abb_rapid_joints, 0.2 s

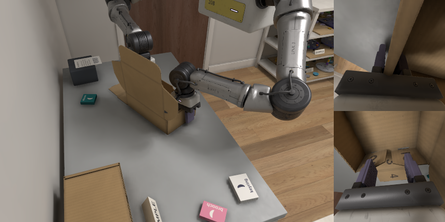R joints 76 20 -95 98 75 -82 -19, 477 -21 82, 0 0 -100, 99 15 0, 59. L joints 49 39 -75 112 55 -101 76, 421 188 21, -2 18 -98, 13 -97 -18, 18. Torso joints 401. Base. Camera 884 670 633, -46 -60 -66, -80 60 1
T_ROB_R: MoveAbsJ [75.6,20.0,-95.1,98.4,75.0,-82.4,-18.7], vmax, fine, tool0;
T_ROB_R: g_MoveTo 59.0;
T_ROB_L: MoveAbsJ [49.4,39.4,-74.6,112.3,54.8,-100.8,75.6], vmax, fine, tool0;
T_ROB_L: g_MoveTo 18.1;
Set_torso [400.8];
Set_base [0.0,0.0,0.0];

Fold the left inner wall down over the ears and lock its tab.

T_ROB_R: MoveAbsJ [75.3,20.1,-95.2,98.5,74.8,-82.1,-18.7], vmax, fine, tool0;
T_ROB_R: g_MoveTo 59.4;
T_ROB_L: MoveAbsJ [48.6,40.2,-74.0,112.9,54.9,-98.7,75.2], vmax, fine, tool0;
T_ROB_L: g_MoveTo 15.6;
Set_torso [399.4];
